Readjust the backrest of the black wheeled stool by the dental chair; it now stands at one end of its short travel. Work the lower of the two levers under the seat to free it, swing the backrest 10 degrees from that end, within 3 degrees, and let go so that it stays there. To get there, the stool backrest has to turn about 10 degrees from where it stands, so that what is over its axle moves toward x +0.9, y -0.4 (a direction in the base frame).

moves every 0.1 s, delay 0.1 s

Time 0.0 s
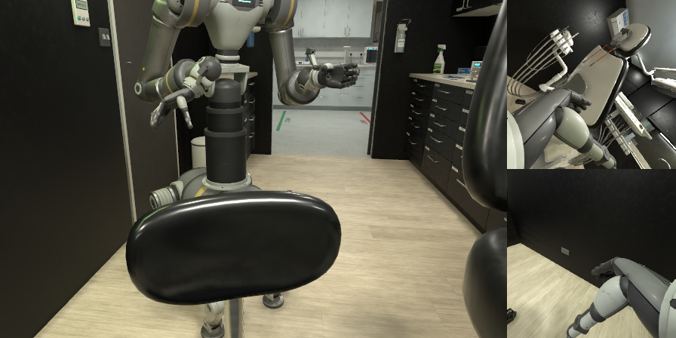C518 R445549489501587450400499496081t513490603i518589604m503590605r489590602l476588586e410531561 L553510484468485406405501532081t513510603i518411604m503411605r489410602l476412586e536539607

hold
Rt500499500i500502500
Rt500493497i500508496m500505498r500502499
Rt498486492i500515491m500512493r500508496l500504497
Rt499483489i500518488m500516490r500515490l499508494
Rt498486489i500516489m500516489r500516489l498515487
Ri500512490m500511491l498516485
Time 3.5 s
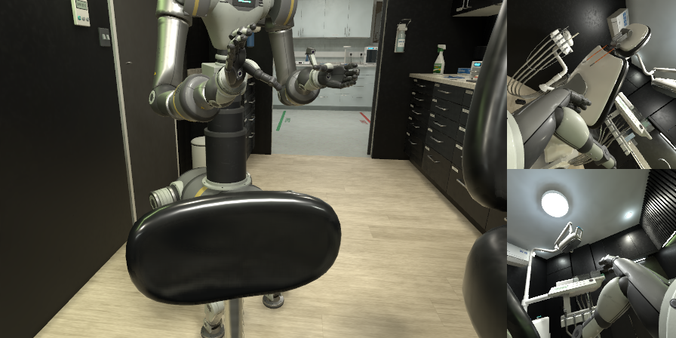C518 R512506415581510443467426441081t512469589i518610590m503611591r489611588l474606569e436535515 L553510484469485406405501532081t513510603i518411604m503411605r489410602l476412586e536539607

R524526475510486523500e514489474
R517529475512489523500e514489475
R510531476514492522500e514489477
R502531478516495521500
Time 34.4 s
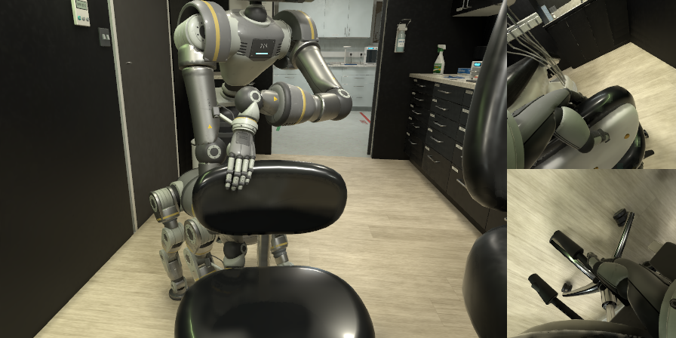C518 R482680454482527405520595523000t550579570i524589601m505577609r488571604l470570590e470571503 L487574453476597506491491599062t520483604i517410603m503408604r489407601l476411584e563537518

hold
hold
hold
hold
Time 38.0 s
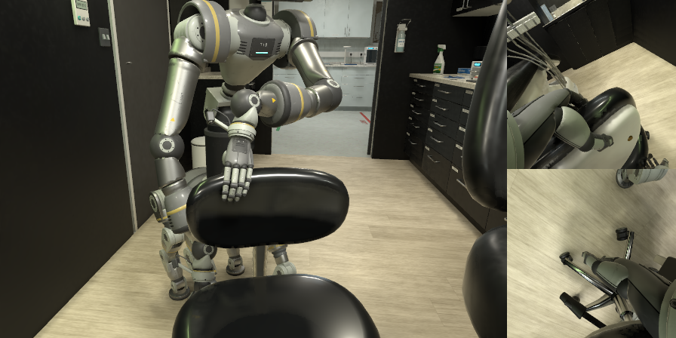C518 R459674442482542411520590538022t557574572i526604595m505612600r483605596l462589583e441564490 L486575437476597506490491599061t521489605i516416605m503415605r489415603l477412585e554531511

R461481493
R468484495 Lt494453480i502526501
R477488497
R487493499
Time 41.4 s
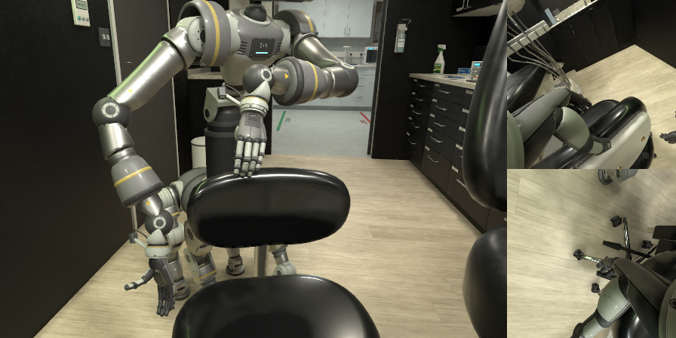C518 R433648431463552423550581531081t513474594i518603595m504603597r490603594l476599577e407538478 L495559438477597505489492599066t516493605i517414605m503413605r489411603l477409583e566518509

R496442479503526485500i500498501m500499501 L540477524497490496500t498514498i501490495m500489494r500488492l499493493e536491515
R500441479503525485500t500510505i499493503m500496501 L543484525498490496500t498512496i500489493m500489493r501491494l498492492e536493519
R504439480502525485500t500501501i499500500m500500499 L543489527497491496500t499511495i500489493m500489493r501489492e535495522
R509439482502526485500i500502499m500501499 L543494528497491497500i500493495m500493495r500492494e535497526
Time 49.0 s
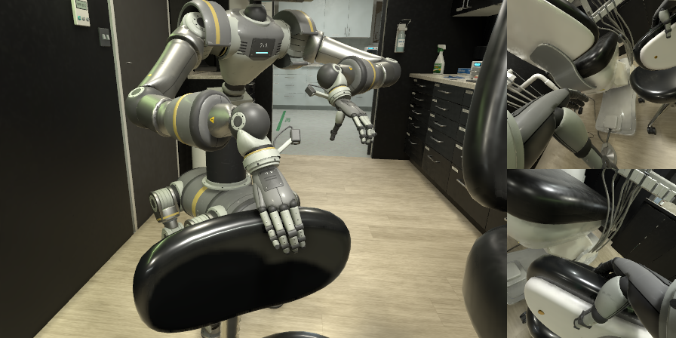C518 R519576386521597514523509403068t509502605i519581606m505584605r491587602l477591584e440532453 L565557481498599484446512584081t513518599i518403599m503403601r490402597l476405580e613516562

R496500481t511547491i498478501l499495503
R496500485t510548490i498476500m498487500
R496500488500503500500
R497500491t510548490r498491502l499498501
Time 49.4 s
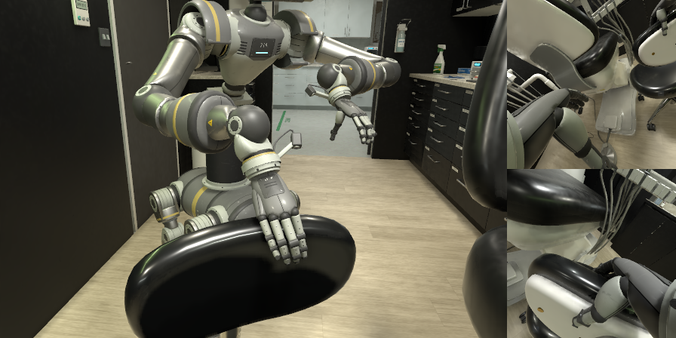C518 R518576380521597514524509403068t511502606i519581606m505584605r491587602l477589585e445530451 L565557481498599484446512584081t513518599i518403599m503403601r490402597l476405580e613516562

hold
hold
Rt510548490m498486500l499500500
hold
R500500500500500500500
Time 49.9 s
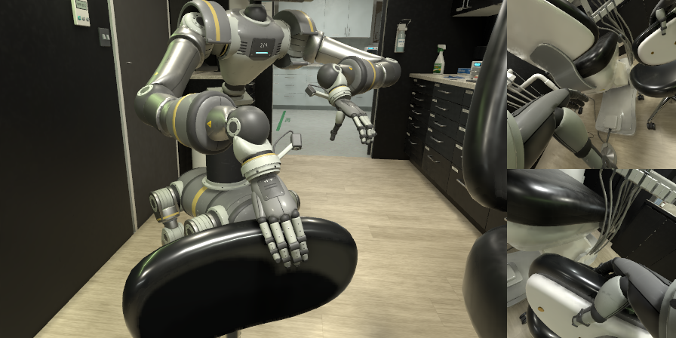C518 R518576378521597514524509403068t512503606i519582606m505585605r490587603l477589585e446530450 L565557481498599484446512584081t513518599i518403599m503403601r490402597l476405580e613516562

hold
hold
hold
R500500500500500500500
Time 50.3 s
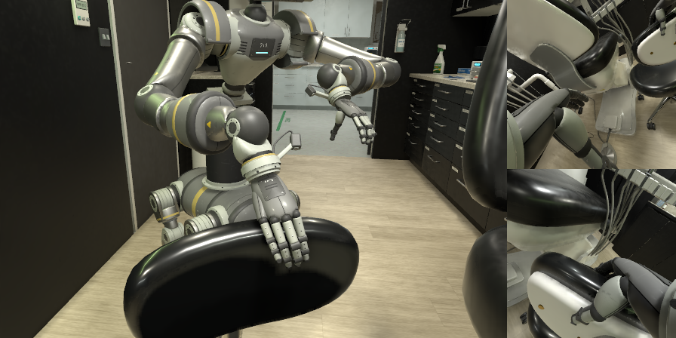C518 R519576378521597514526508404068t514503606i518583606m504585605r490587603l476589585e447530450 L565557481498599484446512584081t513518599i518403599m503403601r490402597l476405580e613516562

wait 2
Rt506546490i498473501
Rt505544492i498475501r500492501
Rt503522499i499488501m500493500r500496501
Rt501500500i501500500m501500500r500500501
Rt500499500m500501500r500501500l500501500
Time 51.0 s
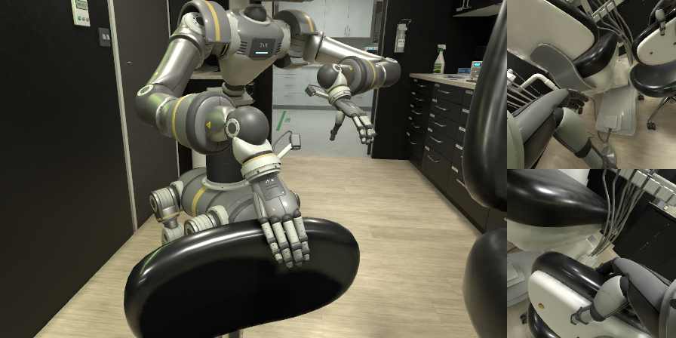C518 R519576378521597514528508404068t515504606i517583605m503585605r489587603l476589585e447530450 L565557481498599484446512584081t513518599i518403599m503403601r490402597l476405580e613516562

Ri500500501l500501499
Rt500500501i500500501m499500500r500501500l500502499
Rt501499500i500501500m500501500r500502499l500502498
Rt501494499i500504499m500505499r500505497l500505496
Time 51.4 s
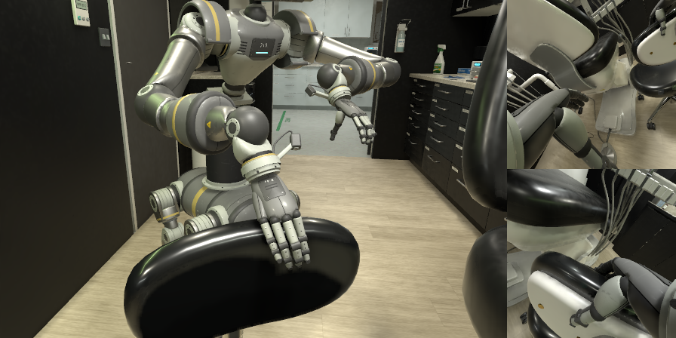C518 R519576378521597514527508404073t514501606i518586605m504587605r489589603l476590584e447530450 L565557481498599484446512584081t513518599i518403599m503403601r490402597l476405580e613516562

Rt499486496i499509496m500510497r500509495l500507494
Rt498484494i499512493m500509496r500509495l500508493
Ri499506496m500504497r500505497
Ri500502499m500500499r500501500
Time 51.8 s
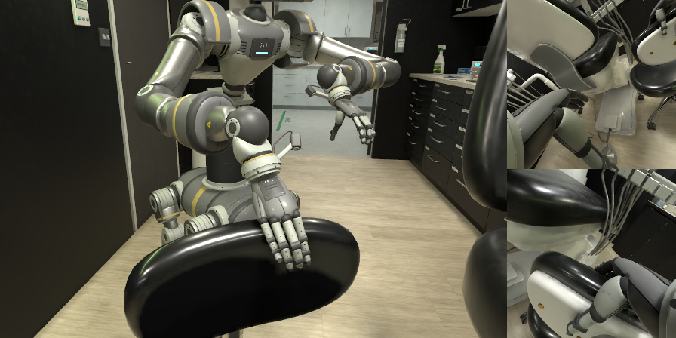C518 R519576378521597514526508404081t514490603i518594602m504595603r489597598l477595580e447530450 L565557481498599484446512584081t513518599i518403599m503403601r490402597l476405580e613516562

Rt500498499i500499501r500498501
Rl499502498
Rr500498501l499501499
Rt499500500l499500500
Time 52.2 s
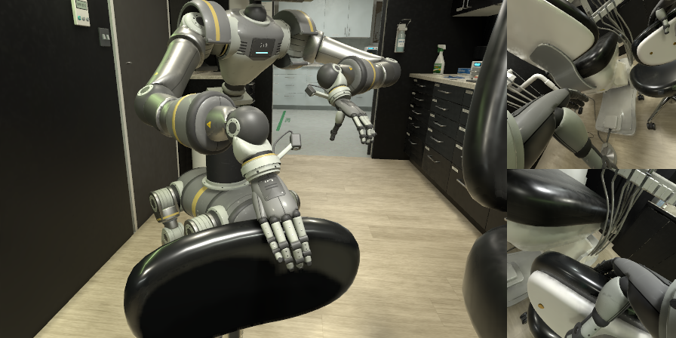C518 R519576378521597514526508404081t513484600i518596601m504595602r489597598l477597579e447530450 L565557481498599484446512584081t513518599i518403599m503403601r490402597l476405580e613516562

hold
Rl499500500
Rl500499500
Rl500499501
Rl500499501
hold
R497494499t500496498i500503498m500504498r500504498l500503497
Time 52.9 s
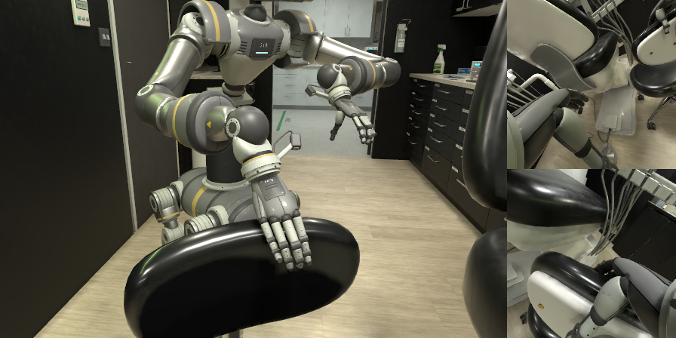C518 R519576378521597514526508404081t512484600i518595601m504595602r489596599l476594582e447530450 L565557481498599484446512584081t513518599i518403599m503403601r490402597l476405580e613516562

R493484498t500493496i500507495m500507495r500507495l500506495
R489473499t501491494i500508494m500509494r500509494l499506494
R487467503t500494496
R485464509t500497497l499504496
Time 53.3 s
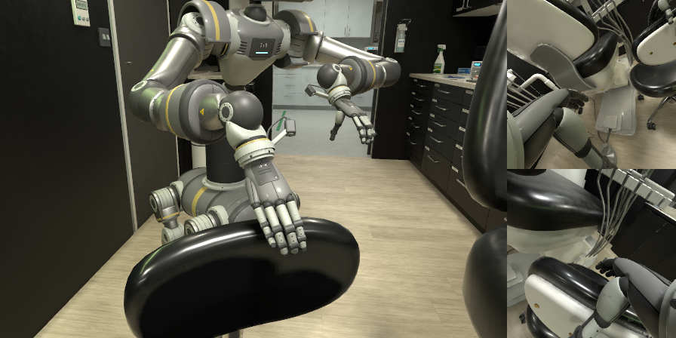C518 R515567378521597514526508404081t513476596i518602596m504603597r489603594l476598578e444528450 L565557481498599484446512584081t513518599i518403599m503403601r490402597l476405580e613516562

R483465515t500499499r500501499
R480469522
R479474529
R479479534e461483510
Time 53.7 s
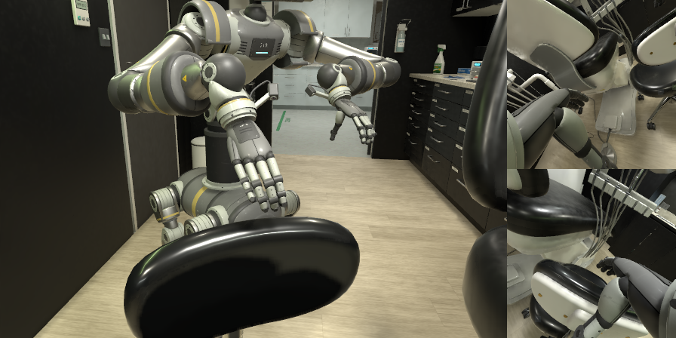C518 R507553385521597514526508404081t513474594i518604595m504605596r489605592l476601575e432523450 L565557481498599484446512584081t513518599i518403599m503403601r490402597l476405580e613516562

R479484536
R481489534
R484493530
R490497520
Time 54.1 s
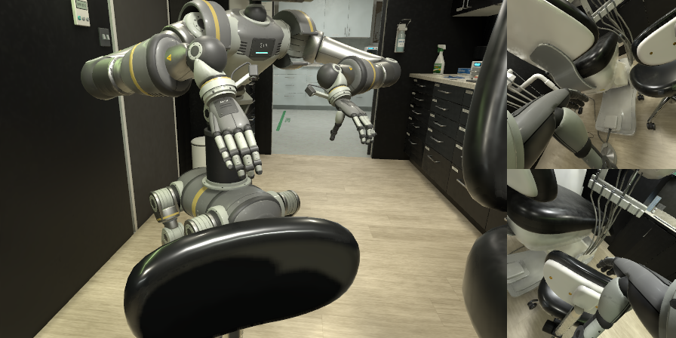C518 R499547400521597514526508404081t513474594i518604595m504605596r489605592l476601575e416515455 L565557481498599484446512584081t513518599i518403599m503403601r490402597l476405580e613516562

R496499508
hold
hold
hold
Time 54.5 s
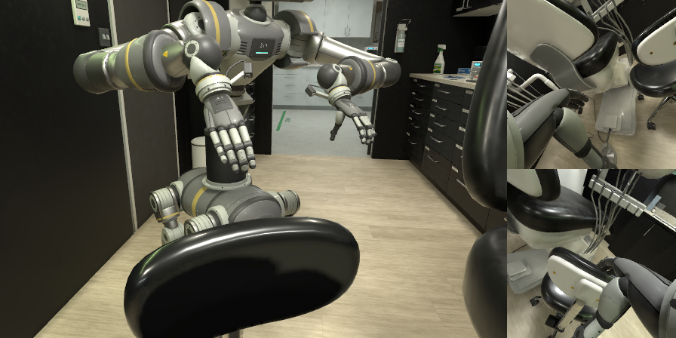C518 R497547404521597514526508404081t513474594i518604595m504605596r489605592l476601575e412512457 L565557481498599484446512584081t513518599i518403599m503403601r490402597l476405580e613516562

hold
hold
hold
hold
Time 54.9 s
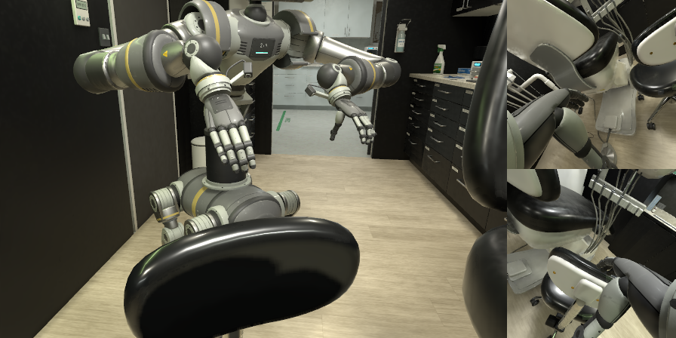C518 R497547404521597514526508404081t513474594i518604595m504605596r489605592l476601575e412512457 L565557481498599484446512584081t513518599i518403599m503403601r490402597l476405580e613516562

hold
hold
hold
hold
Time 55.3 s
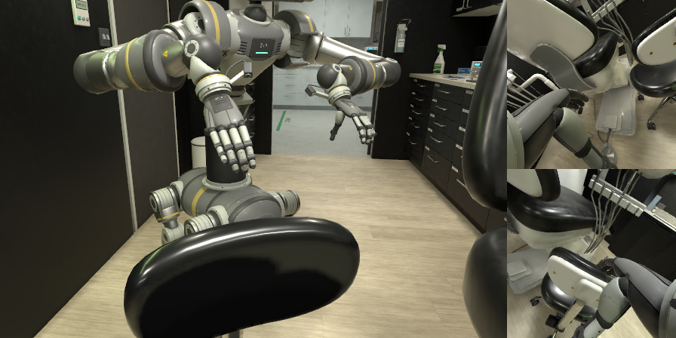C518 R497546404521597514526508404081t513474594i518604595m504605596r489605592l476601575e412512457 L565557481498599484446512584081t513518599i518403599m503403601r490402597l476405580e613516562

done
